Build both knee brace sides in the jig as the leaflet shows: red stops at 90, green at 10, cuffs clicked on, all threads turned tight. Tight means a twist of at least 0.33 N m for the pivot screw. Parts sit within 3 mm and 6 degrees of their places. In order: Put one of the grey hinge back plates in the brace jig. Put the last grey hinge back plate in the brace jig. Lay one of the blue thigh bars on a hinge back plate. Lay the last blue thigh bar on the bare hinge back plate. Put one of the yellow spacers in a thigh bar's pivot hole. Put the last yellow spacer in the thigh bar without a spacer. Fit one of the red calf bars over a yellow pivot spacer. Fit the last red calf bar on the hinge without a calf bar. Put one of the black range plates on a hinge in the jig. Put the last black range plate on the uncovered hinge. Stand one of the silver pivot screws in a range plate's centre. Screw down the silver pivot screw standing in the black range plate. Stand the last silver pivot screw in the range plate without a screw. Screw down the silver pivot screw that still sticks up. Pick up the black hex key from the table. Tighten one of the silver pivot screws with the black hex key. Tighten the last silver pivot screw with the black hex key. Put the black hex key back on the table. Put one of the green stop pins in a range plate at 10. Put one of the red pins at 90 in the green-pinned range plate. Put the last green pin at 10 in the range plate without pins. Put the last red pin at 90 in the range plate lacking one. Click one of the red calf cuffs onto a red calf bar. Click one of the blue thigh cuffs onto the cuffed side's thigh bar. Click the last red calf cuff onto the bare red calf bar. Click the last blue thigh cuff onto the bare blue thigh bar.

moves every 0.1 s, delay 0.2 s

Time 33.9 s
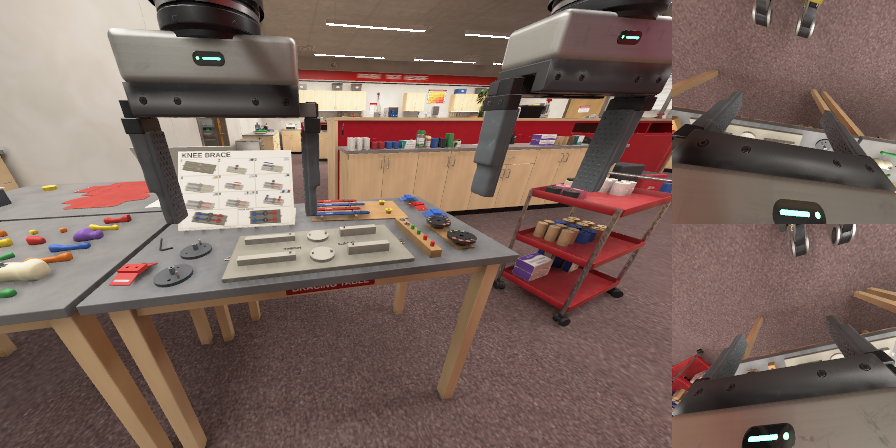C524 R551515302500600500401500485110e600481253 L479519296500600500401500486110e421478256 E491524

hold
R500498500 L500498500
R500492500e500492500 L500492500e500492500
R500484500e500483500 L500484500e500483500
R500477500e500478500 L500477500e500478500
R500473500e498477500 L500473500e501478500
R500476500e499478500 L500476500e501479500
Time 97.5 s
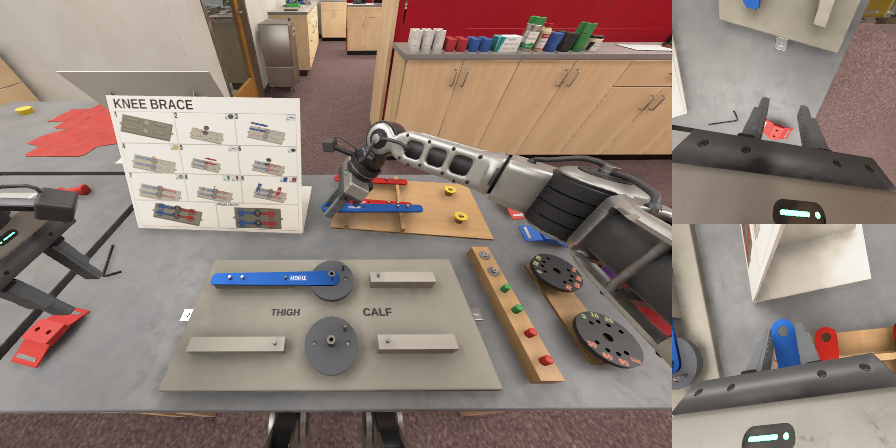C547 R496596350447585502505500600030e577547299 L413570283500600500500500400041e370531227 E500547

R500508500
R500505500
R500504500
hold
R500501500500501500500
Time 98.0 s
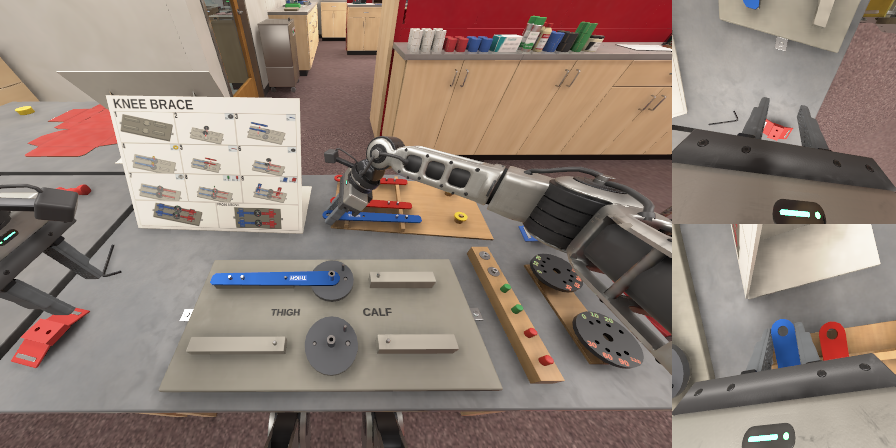C547 R496602350447585503506500600030e577549298 L413570283500600500500500400041e370531227 E500547

hold
hold
R500501500500500500512
hold
hold
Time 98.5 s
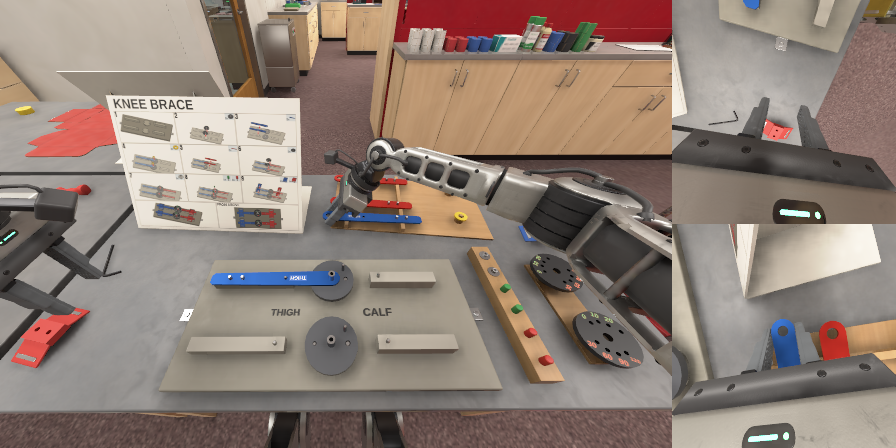C547 R496602350447585503507500600031e577549298 L413570283500600500500500400041e370531227 E500547

hold
R500499500
R500497500
R500492500
R500481500
R501471500500500499500
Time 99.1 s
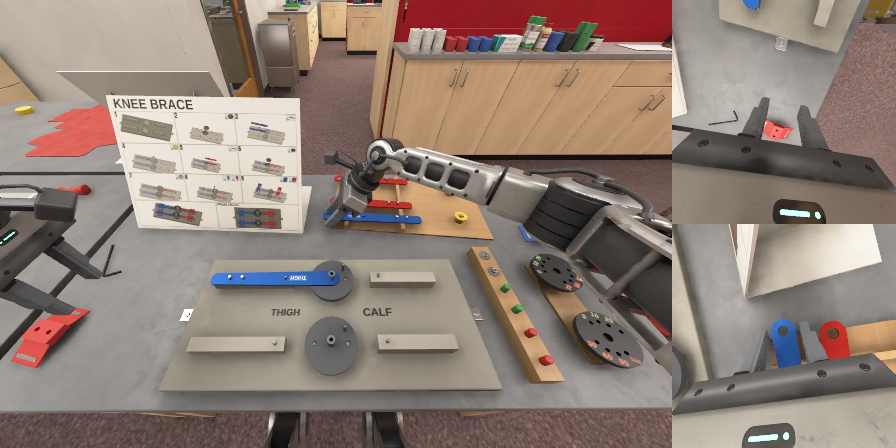C547 R496601350447585503507500600042e577548298 L413570283500600500500500400041e370531227 E500547

R506466500500500494500
R513468499499500487500
R522480498498499479500
R530494498498499472500
R530503498498500472500
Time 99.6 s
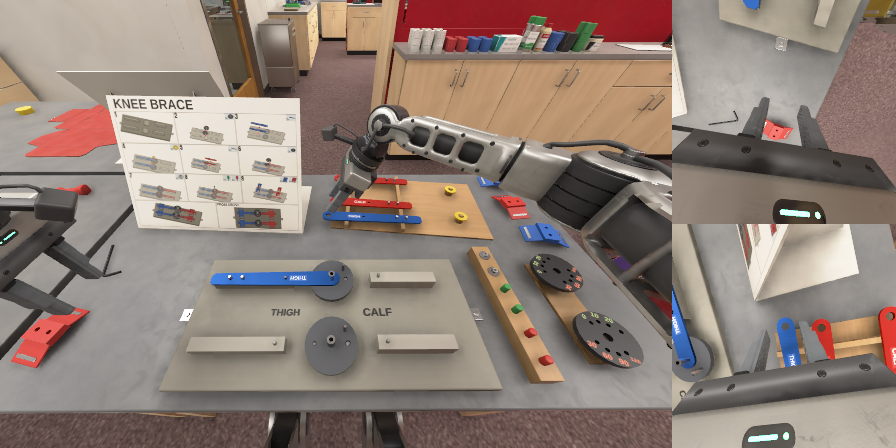C547 R500586349459591503507500600042e576536301 L413570283500600500500500400041e370531227 E500547

R525507499499500477500
R517508499499500485500
R509507499499500491500
R504504500500500496500
hold
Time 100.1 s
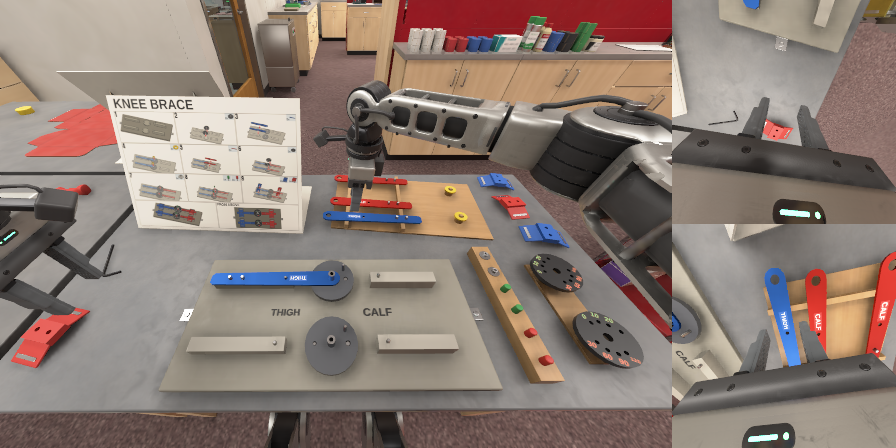C547 R513588348498600500506500600042e570530303 L413570283500600500500500400041e370531227 E500547

hold
hold
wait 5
R500506500
R500512500
R500521499
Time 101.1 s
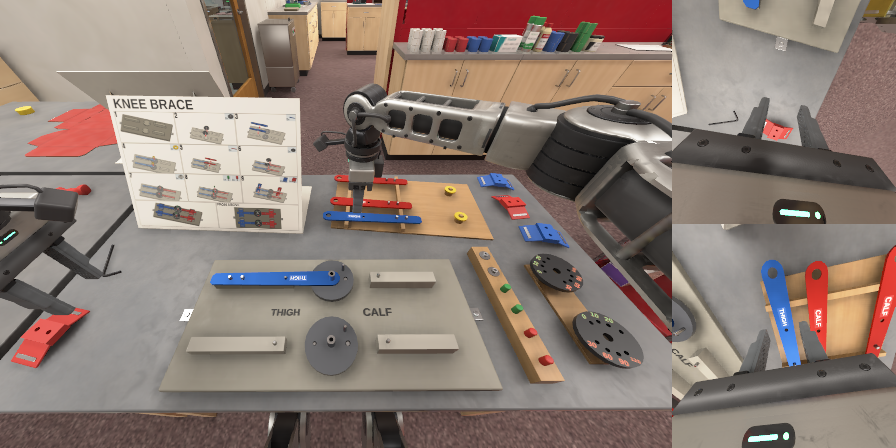C547 R513589349500600500506500600042e569530303 L413570283500600500500500400041e370531227 E500547

R499527500
R499524500500501500500
R500515500
R501507500
hold
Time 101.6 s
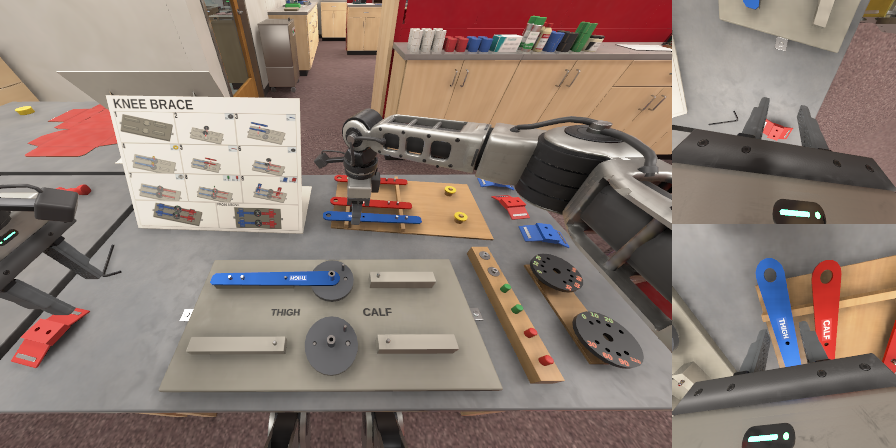C547 R513600348500600500507500600042e568536303 L413570283500600500500500400041e370531227 E500547

hold
R500500500500500500460
R500500500500500500460
R500500500500500500460
hold
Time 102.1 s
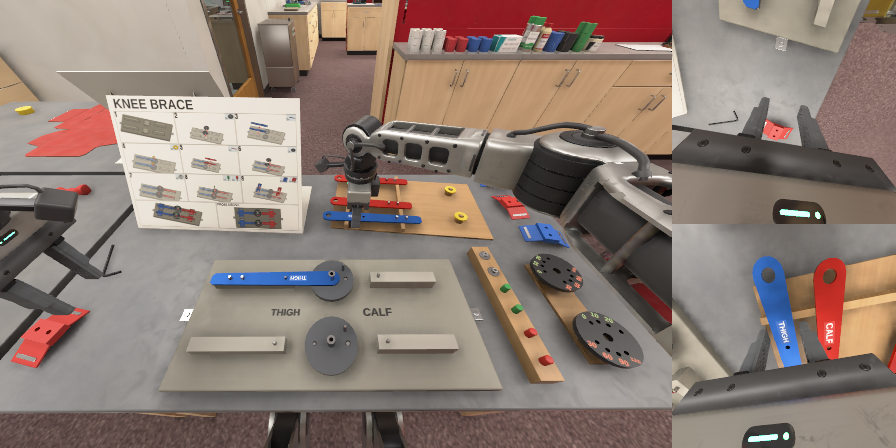C547 R513602348500600500507500600028e568536303 L413570283500600500500500400041e370531227 E500547

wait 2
R500497500
R500493500
R500483500
R500473499500498500500
R497466494500492500500
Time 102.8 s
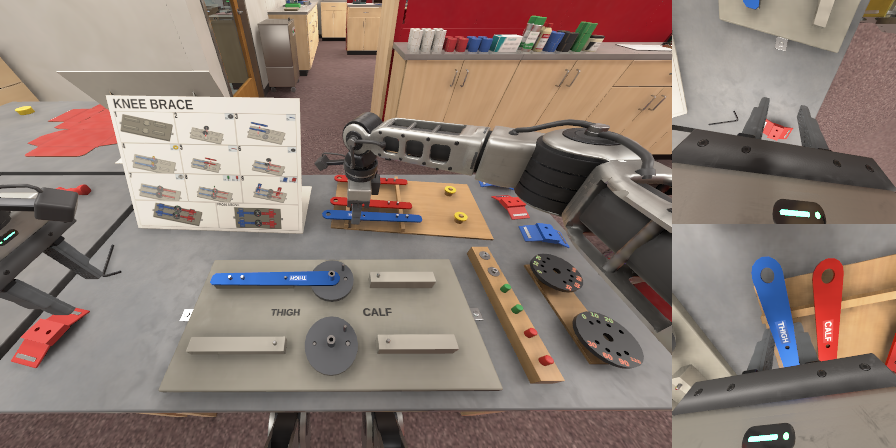C547 R513598348500600500507500600028e569534303 L413570283500600500500500400041e370531227 E500547

R494466487500484501500
R490477477500471502500
R487490468500461502500
R485498464501456502500
R484500463502454503500
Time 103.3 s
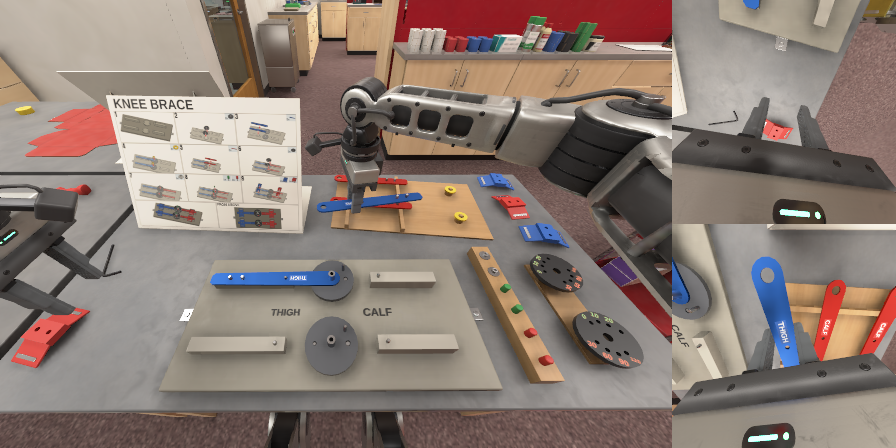C547 R509585339497600500466499594028e573528303 L413570283500600500500500400041e370531227 E500547

R484500462502454503500e505499499
R484500462502454503500e501498500
R484500463503454503500
R485500463503454503500
R485499463504454503500
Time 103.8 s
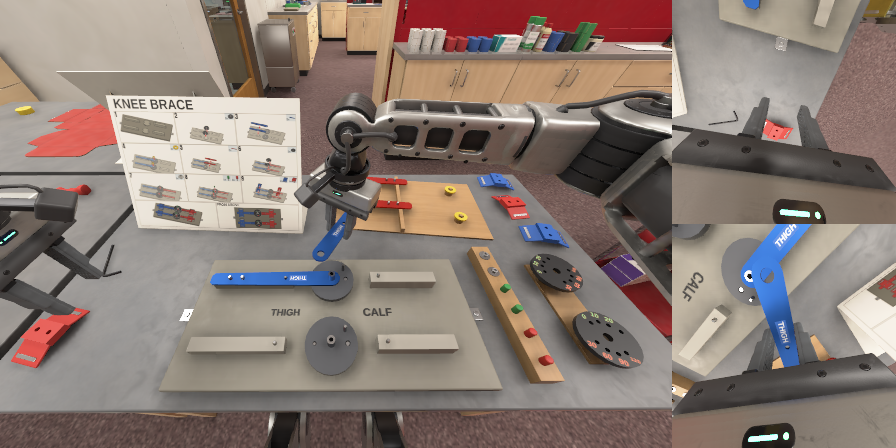C547 R500584318491600501406492534028e575528302 L413570283500600499500499400041e370531227 E500547

R484499463505454503500
R484500463506454503500
R484500462506454502500
R484500462506454502500
R484500463507454503500
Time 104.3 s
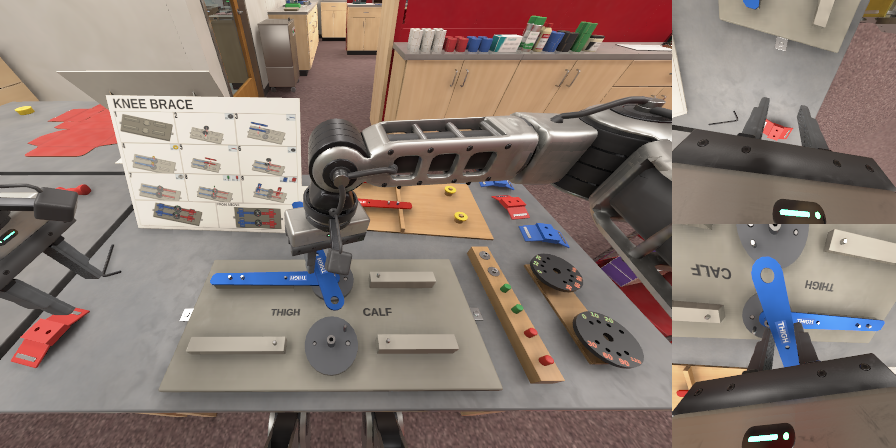C547 R492584298486599500415488449028e571529303 L413570283500600500500500400041e370531227 E500547

R485500463507454503500
R485501464508456503500
R486504470507463503500
R490506476505471502500
R494507484503481501500
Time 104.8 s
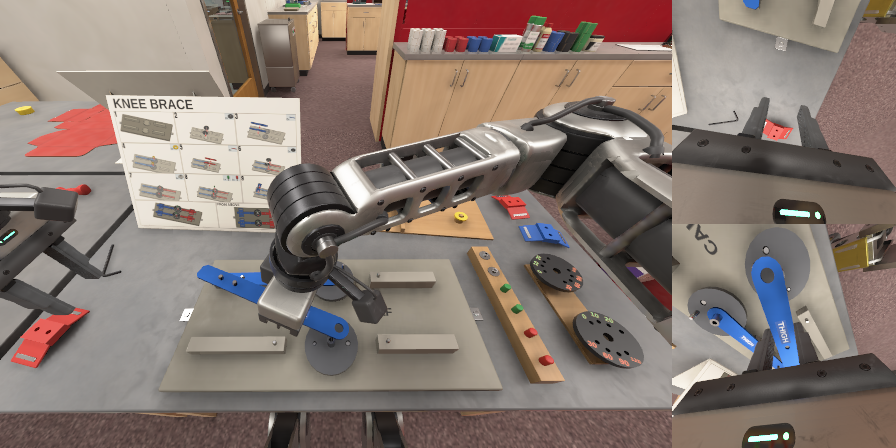C547 R483585279480598500481497402028e562529304 L413570283500600500500500400041e370531227 E500547

R496506492502490501500
R499504497501496501500
hold
R500500500
hold
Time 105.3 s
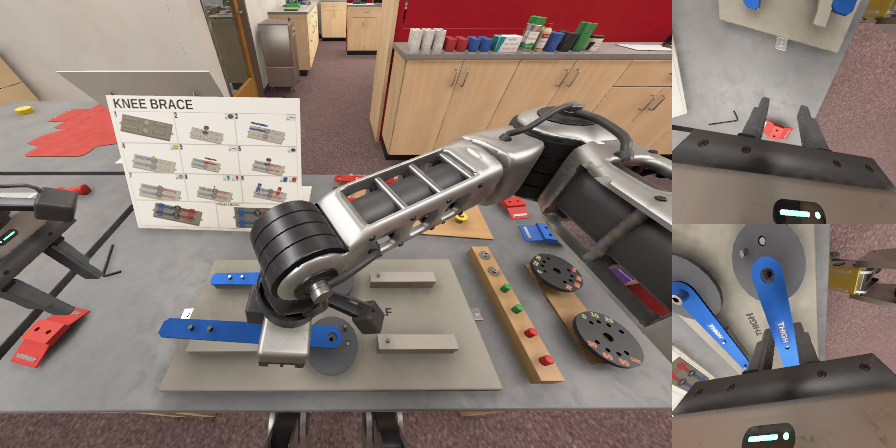C547 R482588274479598500500500400028e559531304 L413570283500600500500500400041e370531227 E500547

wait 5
R501502500
R501505500500500499500
R500506500
R499505500
R498503500
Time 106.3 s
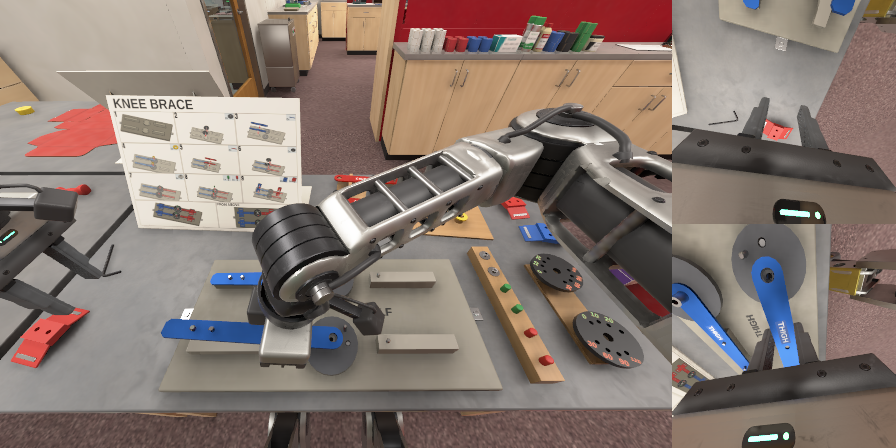C547 R482589274480598500500500400028e558531304 L413570283500600500500500400041e370531227 E500547

R496501500
hold
R499500500500500500500
R499503500500500495500
R499507500500500490500
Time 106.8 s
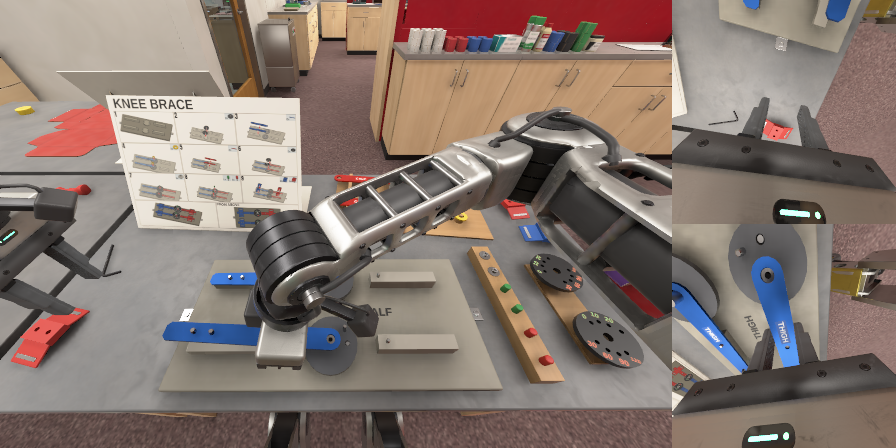C547 R481590274481598500500500400028e557532304 L413570283500600500500500400041e370531227 E500547

R499509500500500487500
R500508500500500488500
R500505500500500493500
R501504500
R501505500
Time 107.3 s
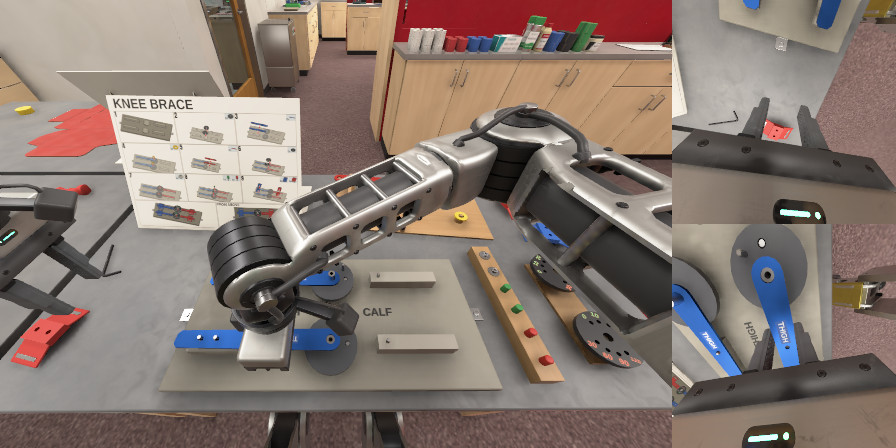C547 R481594274500600500500500400028e546530304 L413570283500600500500500400041e370531227 E500547

R501507500
R500509500
R500509500
R500505500
hold
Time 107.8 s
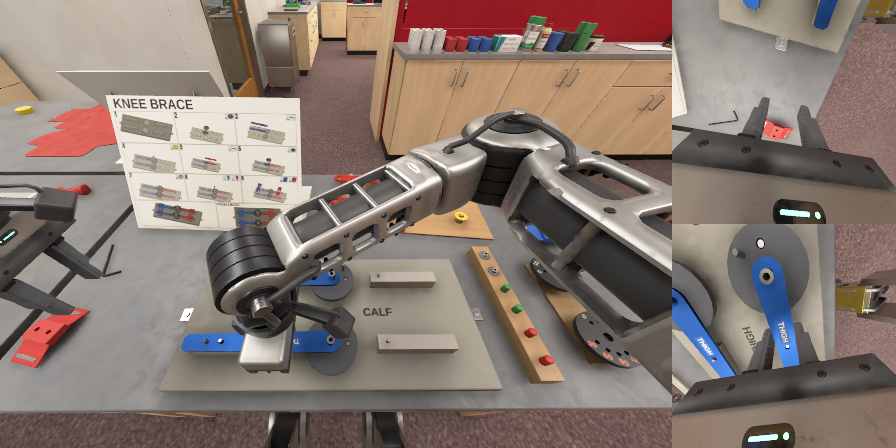C547 R481598274500600500500500400028e546533304 L413570283500600500500500400041e370531227 E500547

hold
R500501500500500499512
hold
hold
hold
R500499500
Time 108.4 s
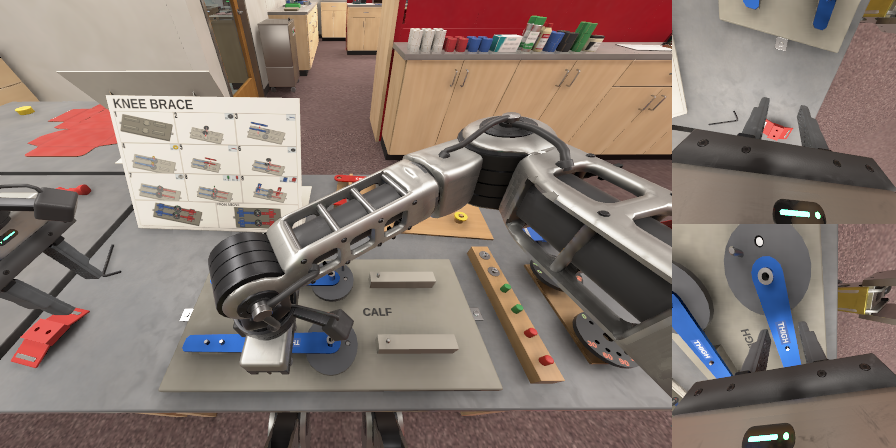C547 R481598274501600500500500400040e546533304 L413570283500600500500500400041e370531227 E500547

R500496500
R500487500
R500475500
R508471505500505500500
R520474515500515500500
R533482525500525500507
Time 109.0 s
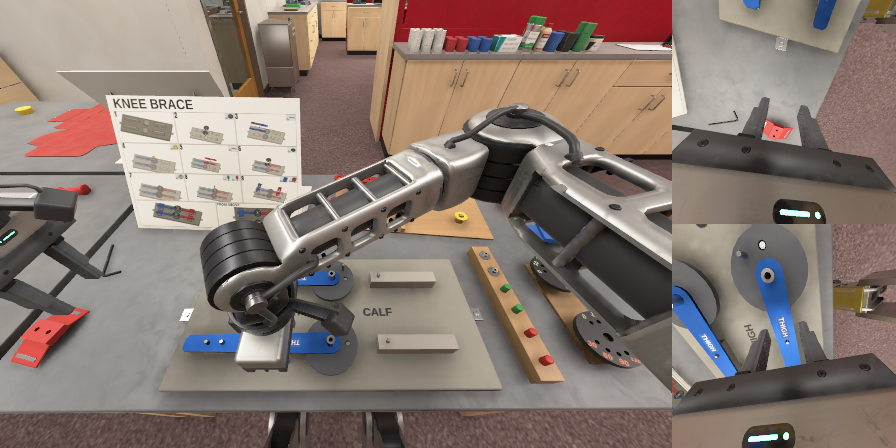C547 R481591274501600500499500400040e548528304 L413570283500600500500500400041e370531227 E500547

R542491532500532500500
R547498535500536500500
R548500536500537500500
R548500536500537499500
R548500536500537499500
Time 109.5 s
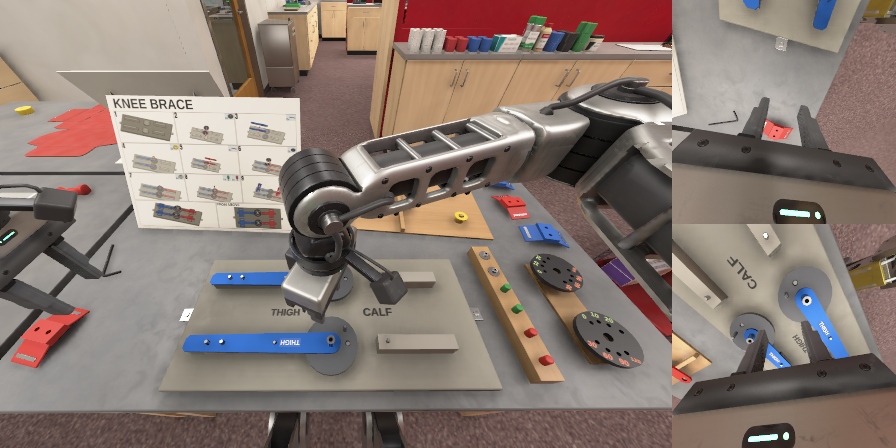C547 R502584290500600500447500415047e576525302 L413570283500600500500500400041e370531227 E500547

R548500537501537500500e544497479
R548500536501537500500e541497477
R548500536500537499500e535500478
R548500536500536499500e529500479
R548500537500536500500
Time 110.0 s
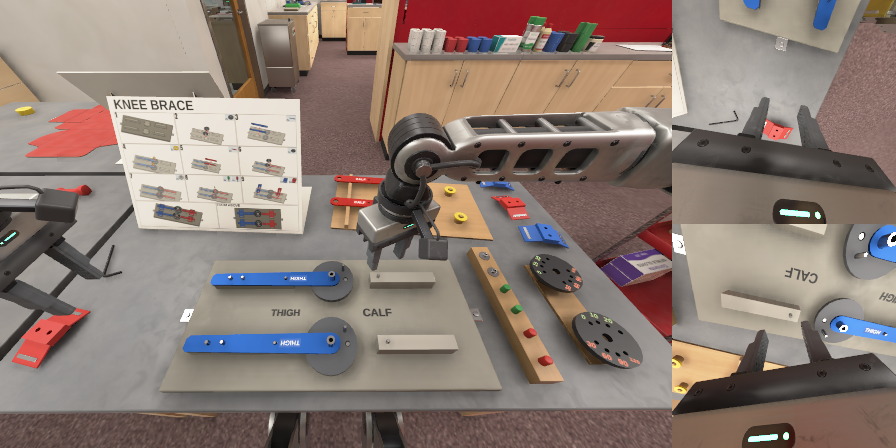C547 R528584309500600500405500470047e600525290 L413570283500600500500500400041e370530227 E500547

R548500536500537500500
R548500536500537499500
R548500536501537499500
R548500536501536500500
R548500536501536500500
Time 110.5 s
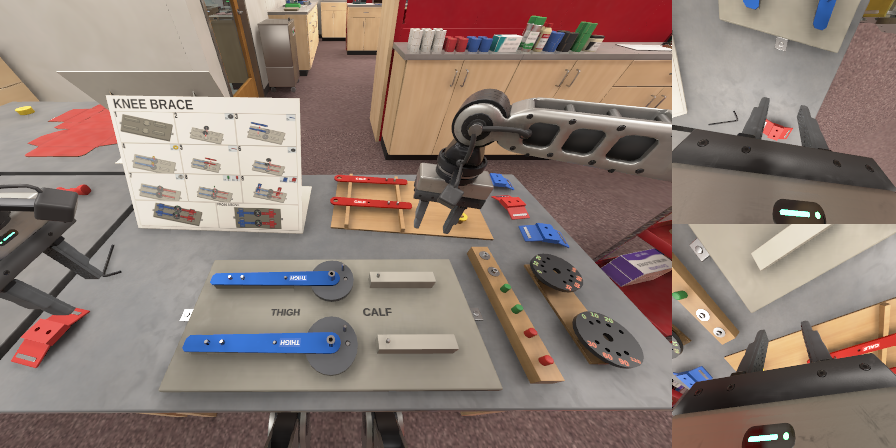C547 R555584329500600499408500539047e609526282 L413570283500600500500500400041e370531227 E500547

R543502533500533500500
R535506527500528499500
R525508519501520499500
R514508512501511500500
R506505506501505500500
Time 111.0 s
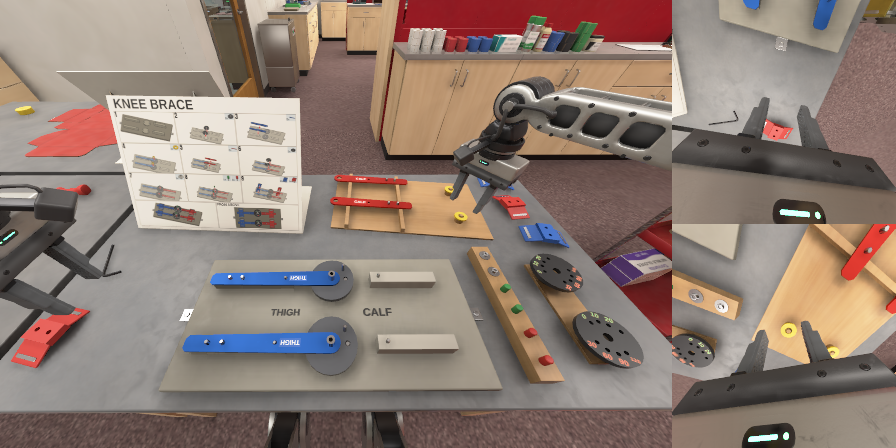C547 R578586346500600499447501585047e609527282 L413570283500600500500500400041e370531227 E500547

hold
hold
R500500500
hold
hold
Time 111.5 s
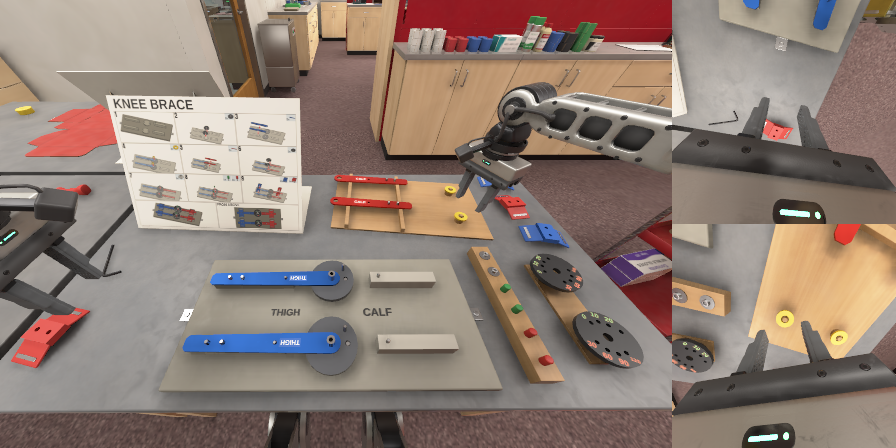C547 R580588348500600500453500588047e609528282 L413570283500600500500500400041e370531227 E500547

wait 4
R500503500
R500507501
R500514501
R500519501e497505504
R500521501e498504502
R500521500
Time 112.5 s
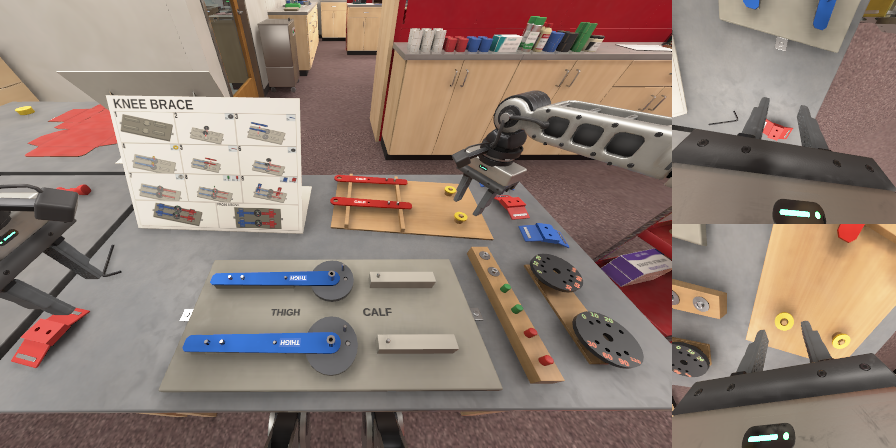C547 R580593349500600500453500588047e609530283 L413570283500600500500500400041e370531227 E500547

R500515500
R500509500
R500504500
hold
R500500500500500500460
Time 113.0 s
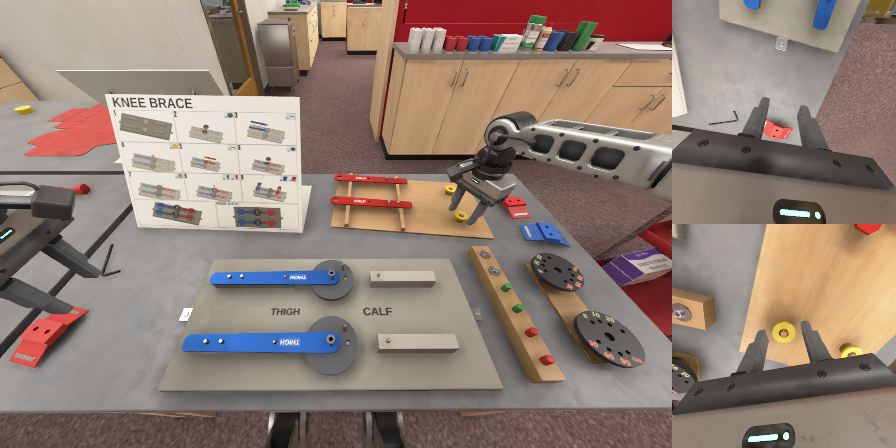C547 R580600349500600500453500588047e608531283 L413570283500600500500500400041e370531227 E500547

R500500500499500500460
R500500500499500500460
R500500500500500500490
R500500500500500500490
R500500500500500500490
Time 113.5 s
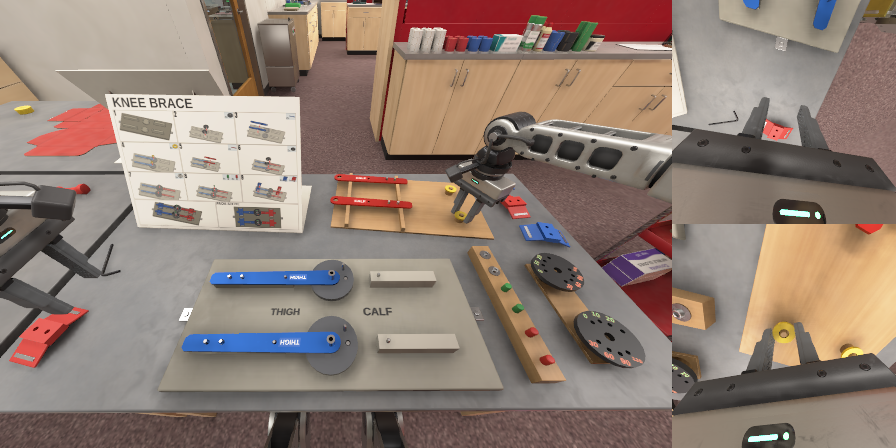C547 R580600349500600500453500588029e608531284 L413570283500600500500500400041e370531227 E500547

R500500500
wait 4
R500498500
R500494500
R500485500
R499474500
R495463497500498499500
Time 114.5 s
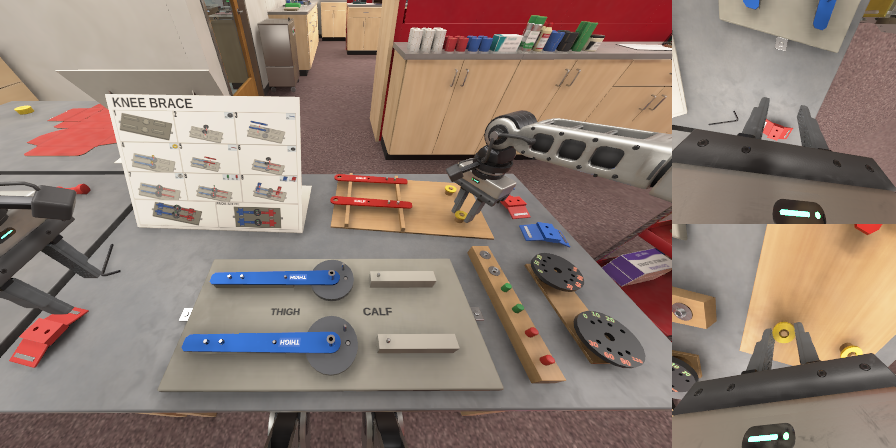C547 R580598349500600500453500588029e608530283 L413570283500600500500500400041e370531227 E500547

R488459494500495499500
R475470486500491498500
R462485479499486498500
R453495474499482497500
R449499472499481497500
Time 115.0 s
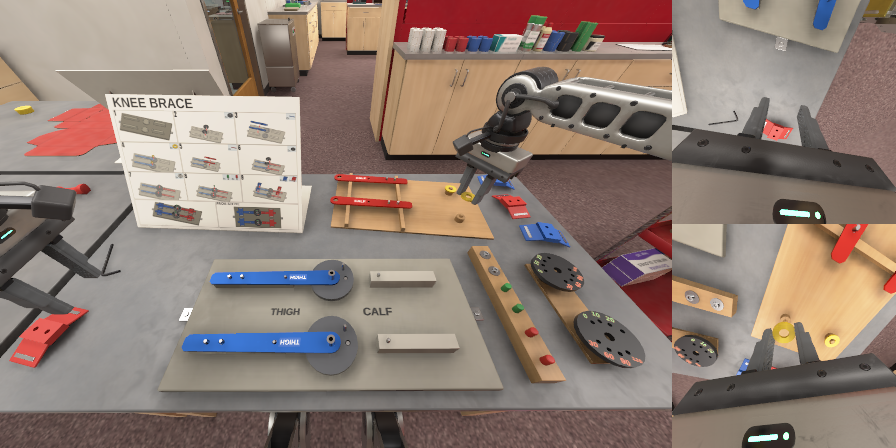C547 R572581344502600500444501583029e608524283 L413570283500600500500500400041e370531227 E500547

R449500471498481497500
R449500471498481497500e479493517
R449500472498481497500
R449501471498481497500
R448501471497481497500
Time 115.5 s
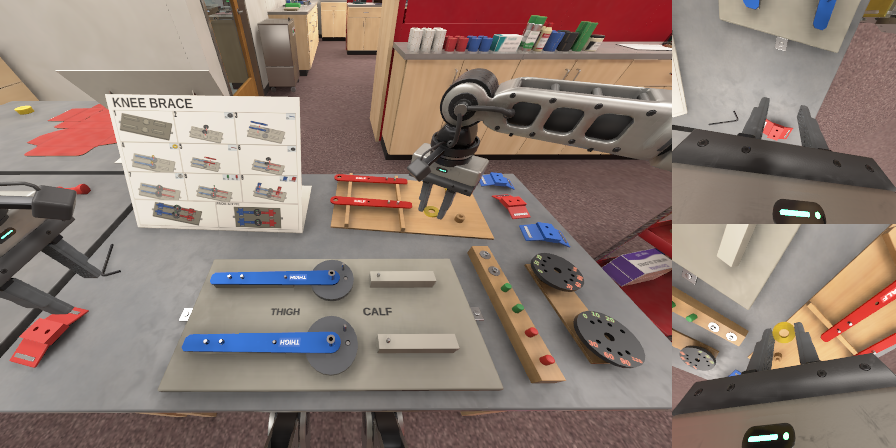C547 R545581329509600500419507558029e599522291 L413570283500600500500500400041e370531227 E500547

R448500472497480497500
R449500472497480497500
R450500472497481497500
R451502472497482497500
R454506474497483497500
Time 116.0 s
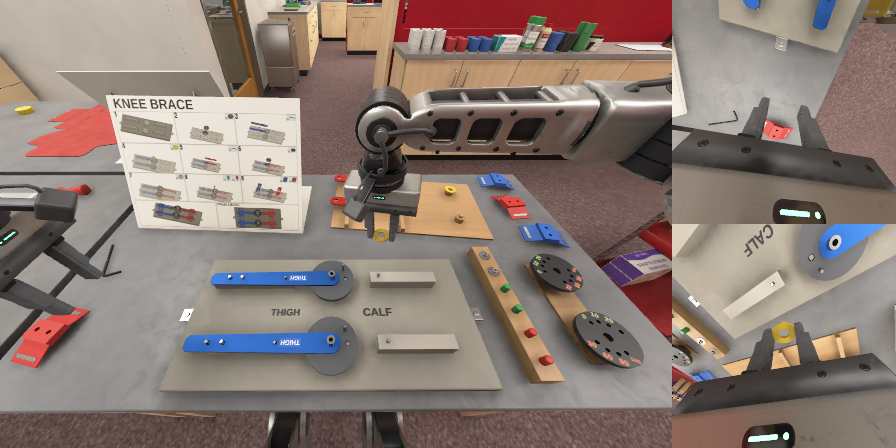C547 R517581313515599500404515524029e577521301 L413570283500600500500500400041e370531227 E500547

R466514481498487498500
R479521489498492499500
R490520495
R496515498500499500500
R499508499
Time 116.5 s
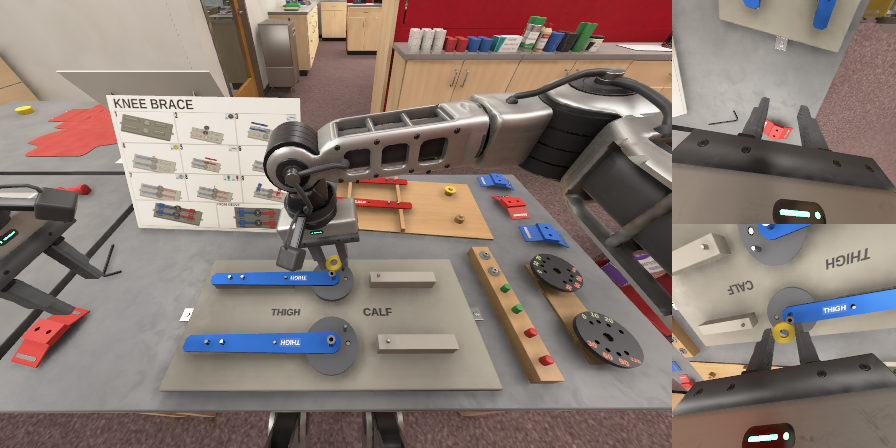C547 R498588303520598499402520499029e559525305 L413570283500600500500500400041e370531227 E500547

hold
hold
hold
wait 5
R501502501
R501504501501500501500
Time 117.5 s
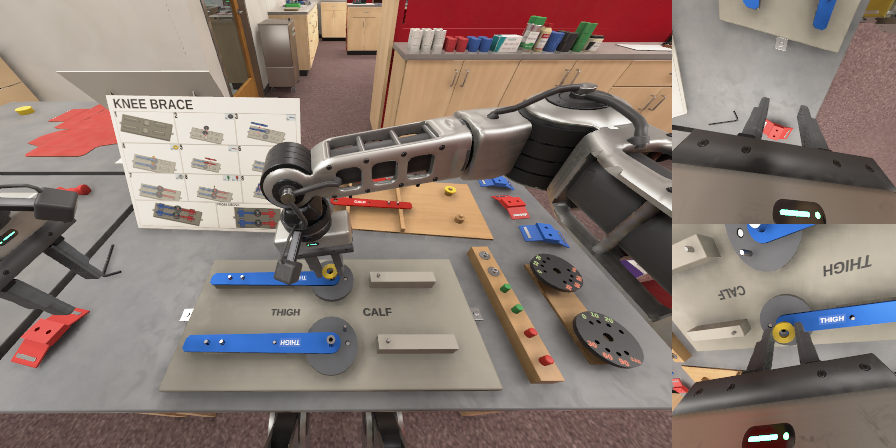C547 R498590303520598500402520499029e558526305 L413570283500600500500500400041e370531227 E500547

R500505501
R500505500
R502503500
R504502500
hold
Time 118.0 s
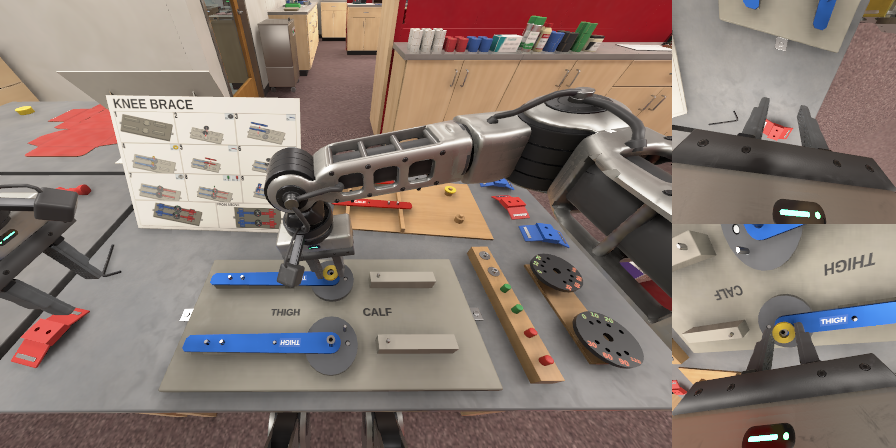C547 R498592303519598501402519499029e559527305 L413570283500600500500500400041e370531227 E500547

R502500501500500500500
R502500501500500504500
R502501501500500509500
R501501501500500512500
R501501501500500511500
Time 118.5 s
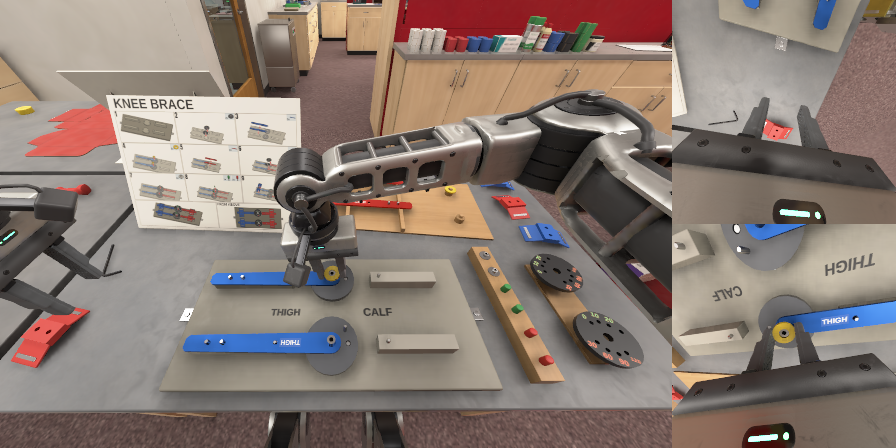C547 R499593303511599500401511499029e564528304 L413570283500600500500500400041e370531227 E500547

R501501501500500507500
R500502501
hold
hold
R501500500
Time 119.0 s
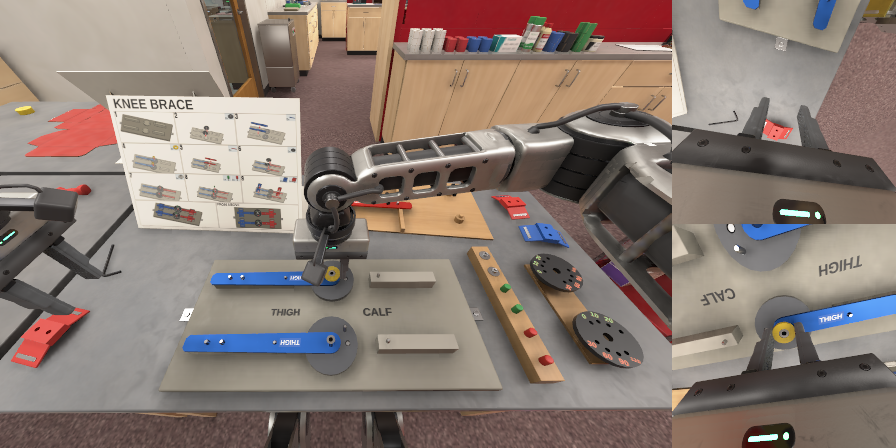C547 R499593303500600500400500499029e570530303 L413570283500600500500500400041e370531227 E500547

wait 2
R500503501
R500505501
R500507500
R500507500
R500505500
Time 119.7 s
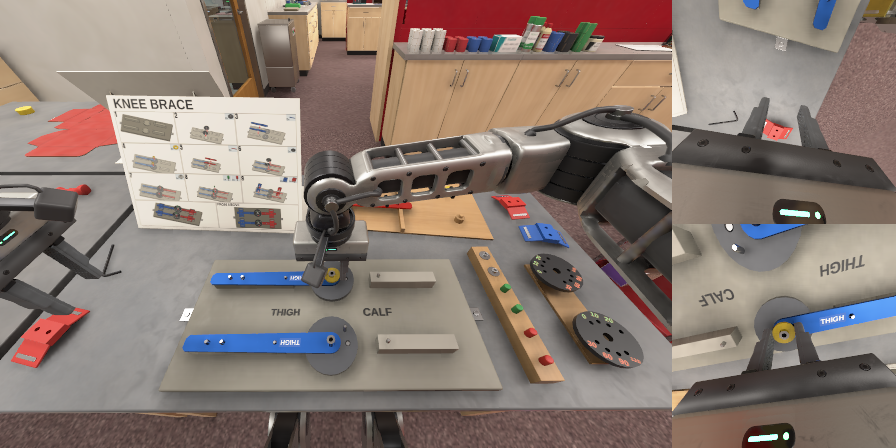C547 R499595303500600500400500499029e570531303 L413570283500600500500500400041e370531227 E500547

hold
hold
R500502500500500500511
hold
hold
hold
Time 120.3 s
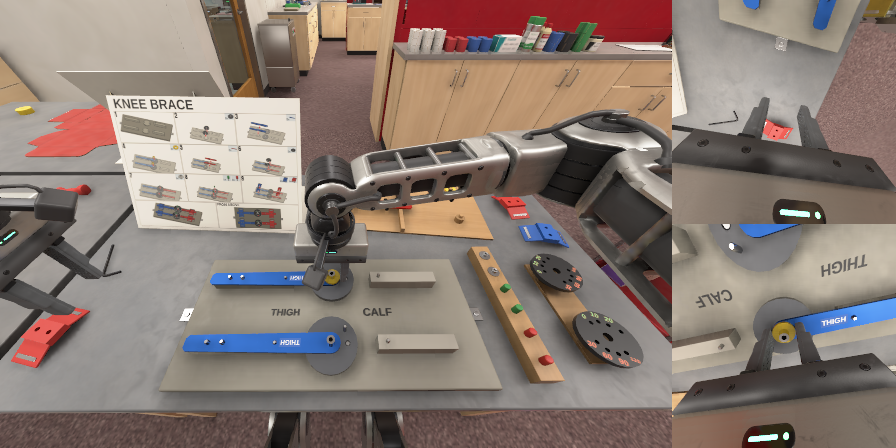C547 R498596303500600500400500499040e570532303 L413570283500600500500500400041e370531227 E500547

R500501500500500499500
R500497500
R500488500
R500474499
R508471506501508500500e510481498
R521479518502522500500e521484495
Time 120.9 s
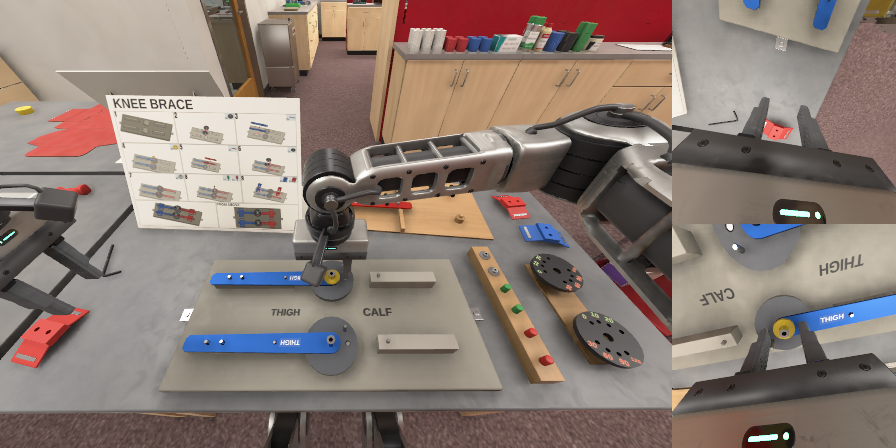C547 R499590303500600500400500499040e570529303 L413570283500600500500500400041e370531227 E500547

R532489528502534501507
R537495533502541501500
R540499535503543501500
R541500535503543502500
R541500535503544503500
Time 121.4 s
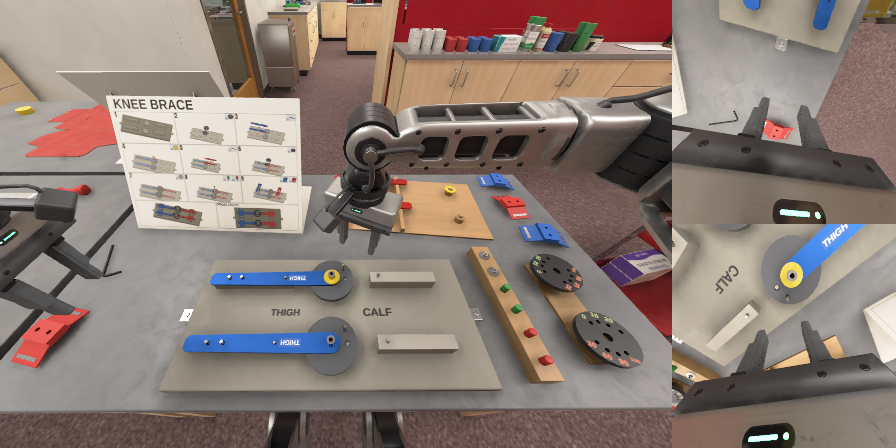C547 R515584318500600504419498558047e585525299 L413570283500600500500500400041e370531227 E500547

R540500535503544503500
R540500535503543503500
R540500536503543503500
R540501535503543504500
R540501535503543505500e510499493
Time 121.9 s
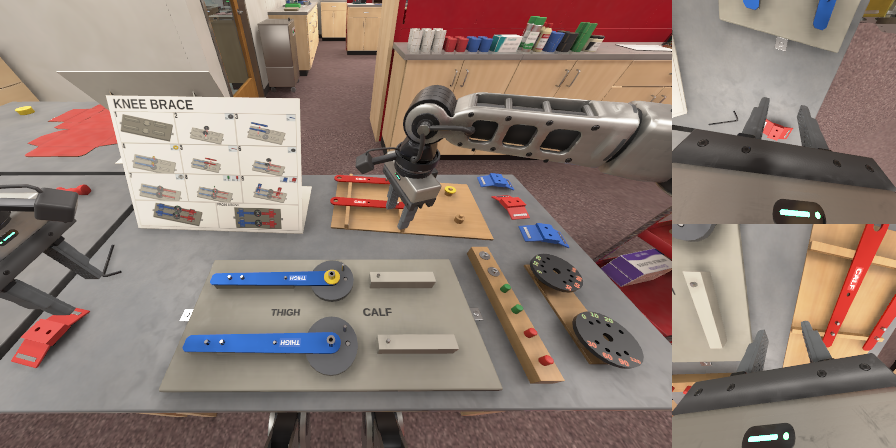C547 R537584337500600510488491599047e597526292 L413570283500600500500500400041e370531227 E500547

R541500535503543505500
R540499535504543505500
R540500535504544506500
R540500535503543506500
R540500535503543507500
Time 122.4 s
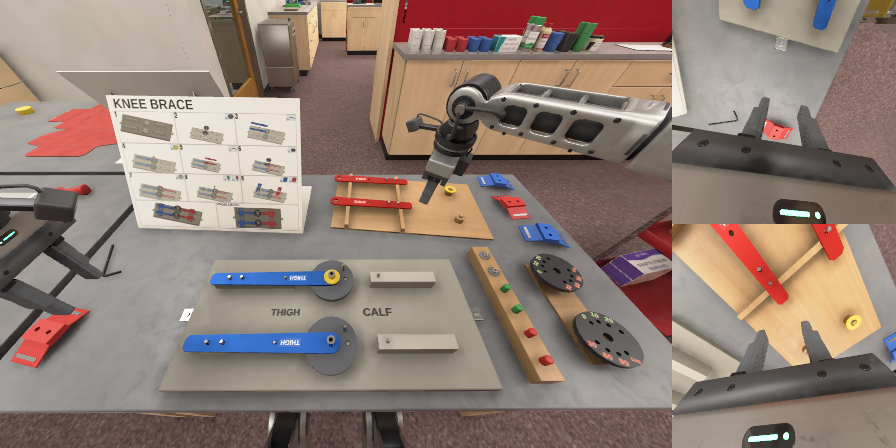C547 R560584356500599515566489574047e601527289 L413570283500600500500500400041e370531227 E500547

R539500535504543507500
R536502532503539507500
R530506527503532506500
R521507519502522504500
R512507511501513502500
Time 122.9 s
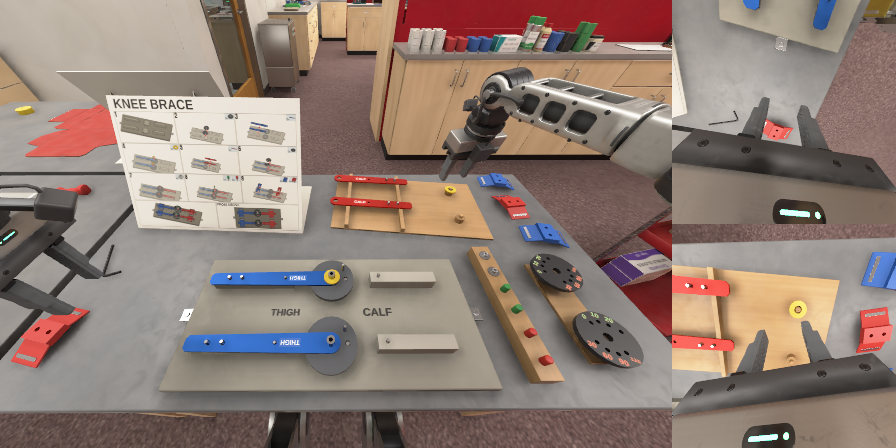C547 R580585373500598520600498509047e597529292 L413570283500600500500500400041e370531227 E500547

R505506505501506501500
R501503502
R500500501
hold
hold
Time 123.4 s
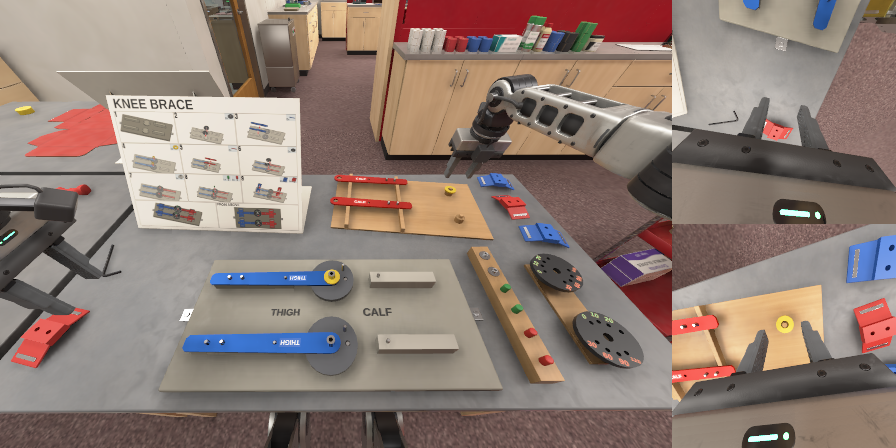C547 R583588377500598521600500497047e594531294 L413570283500600500500500400041e370531227 E500547

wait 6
R500505500
R500512501
R499521501
R499527501500500499500
R500523501
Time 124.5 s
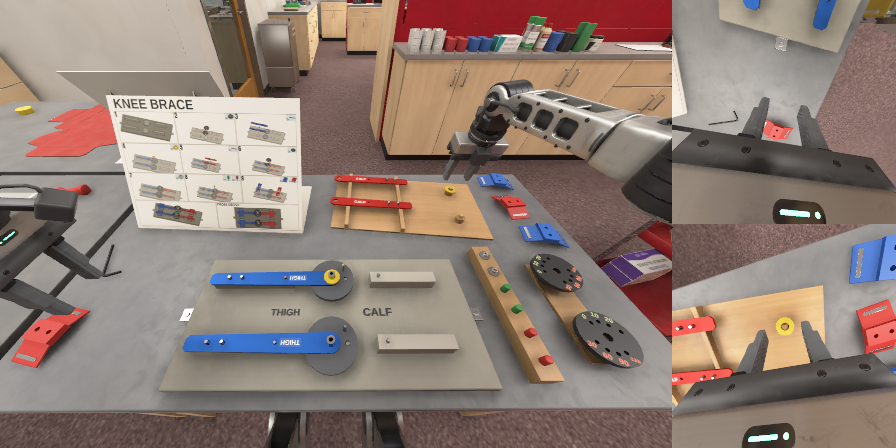C547 R583593377500598521600500497047e593533294 L413570283500600500500500400041e370531227 E500547

R500515501
R500507500
hold
hold
hold
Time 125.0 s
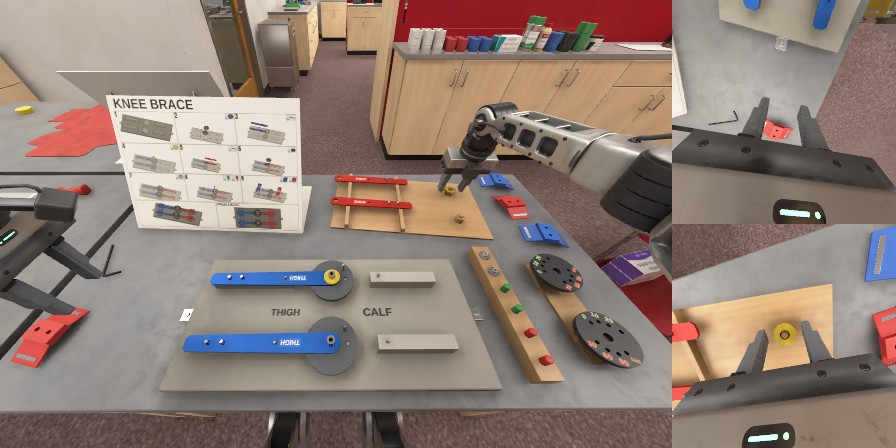C547 R583600377501598521600500497047e592536295 L413570283500600500500500400041e370531227 E500547

R500500500500500500460
R500500500500500500460
R500500500500500500470
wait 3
R500498500
R500494500
